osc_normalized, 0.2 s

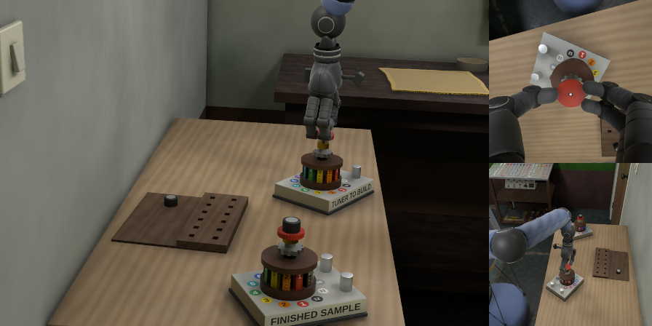R 646 -193 159, -4 -6 -100, 32 94 -7, 35, tips 0 -30 159, 15 27 160, -15 28 160. Base. Camera 788 1603 718, 2 -94 -33, -100 -3 4

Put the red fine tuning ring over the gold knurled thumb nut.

[0.006, 0.000, -0.056, -0.002, 0.005, 0.000, 0.74, 0.000, 0.000, 0.000, 0.000, 0.000, 0.000, 0.000, 0.000, 0.000, 0.000, 0.000, 0.000]
